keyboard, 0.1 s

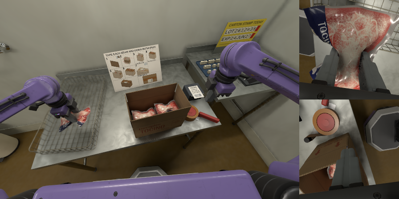R 264 406 298, 0 100 0, 7 0 -100, 0. L -366 506 263, 1 100 -1, -13 1 99, 35. Base. Head -4 54. Camera 733, 0 81 59, 100 0 0

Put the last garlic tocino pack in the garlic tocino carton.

L> d26 r11 w5 i1 q1 x7
